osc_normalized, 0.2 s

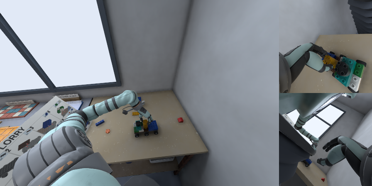R 198 -102 156, 29 82 -50, 17 47 87, 35, tips 13 16 104, 18 63 106, 4 64 105. L 381 277 98, -2 -1 -100, -32 95 0, 26, tips 12 -20 104, 20 -58 105, 6 -58 105. Base. Head 40 35. Camera 102 57 623, 58 53 -63, 64 -77 -5

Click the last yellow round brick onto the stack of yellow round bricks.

[0.000, 0.000, 0.000, 0.000, 0.000, 0.000, 0.13, 0.000, 0.000, 0.000, 0.000, 0.000, 0.000, 0.000, 0.000, 0.000, -0.001, 0.006, -0.013, 0.000, 0.000, 0.000, 0.77, 0.010, -0.080, -0.037, -0.001, 0.041, -0.012, -0.003, 0.036, -0.010, 0.000, 0.000, 0.000, 0.000, 0.000]
